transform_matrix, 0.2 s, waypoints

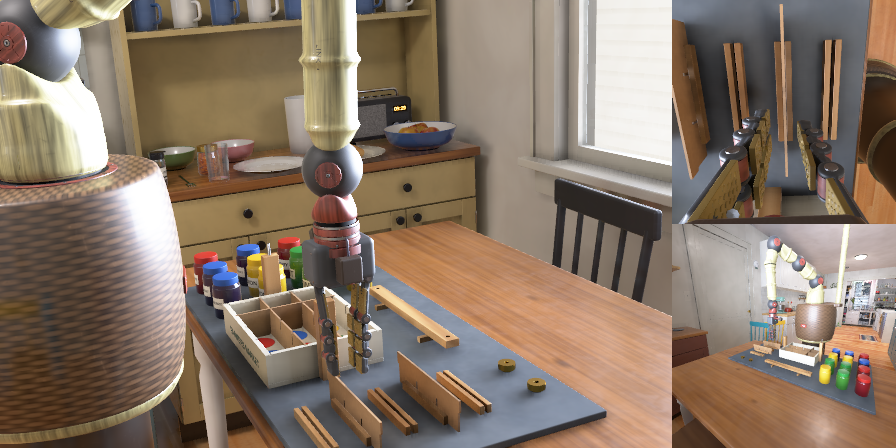R 417 -160 108, 0 0 -100, -98 -20 0, 26. Camera 224 -1235 608, 17 95 -26, 98 -20 -7
matrix: 0.201 -0.980 0.000 0.417 -0.980 -0.201 0.002 -0.160 -0.002 0.000 -1.000 0.108; gripper: 0.026

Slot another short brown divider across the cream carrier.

matrix: 0.201 -0.980 -0.001 0.420 -0.980 -0.201 0.003 -0.180 -0.004 0.000 -1.000 0.065; gripper: 0.025
